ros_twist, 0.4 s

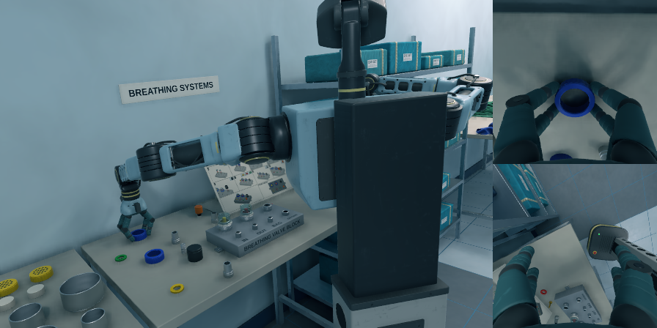R 434 -241 236, 0 0 -100, -99 -13 0, 112, tips 19 -66 131, 19 66 131, -19 66 131, -19 -66 131. L 445 620 17, 0 0 -100, 54 -84 0, 41, tips 19 28 131, 19 -29 131, -19 -29 131, -19 29 131. Base. Camera -715 357 525, 96 -12 -25, -15 -99 -9

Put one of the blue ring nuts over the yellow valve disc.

right_twist: {linear: {x: 0.000, y: 0.000, z: 0.000}, angular: {x: 0.00, y: 0.00, z: 0.00}}
right_gripper: {position: 0.112}
right_thumb: {thumb_x: 0.000, thumb_y: 0.000, thumb_z: 0.000}
right_index: {index_x: 0.000, index_y: 0.000, index_z: 0.000}
right_middle: {middle_x: 0.000, middle_y: 0.000, middle_z: 0.000}
right_ring: {ring_x: 0.000, ring_y: 0.000, ring_z: 0.000}
left_twist: {linear: {x: 0.000, y: -0.001, z: 0.075}, angular: {x: 0.00, y: 0.00, z: 0.00}}
left_gripper: {position: 0.026}
left_thumb: {thumb_x: 0.000, thumb_y: 0.000, thumb_z: 0.000}
left_index: {index_x: 0.000, index_y: 0.000, index_z: 0.000}
left_middle: {middle_x: 0.000, middle_y: 0.000, middle_z: 0.000}
left_ring: {ring_x: 0.000, ring_y: 0.000, ring_z: 0.000}
cmd_vel: {linear: {x: 0.000, y: 0.000}, angular: {z: 0.000}}
